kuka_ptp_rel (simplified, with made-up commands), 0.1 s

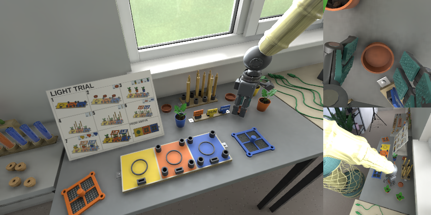R joints 130 25 3 107 -43 -28 7, 694 -371 27, 0 -1 -100, -26 97 -1, 70. Torso joints 599. Base. Camera 491 210 517, 61 -44 -66, -64 -77 -8

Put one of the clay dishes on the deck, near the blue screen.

; hold
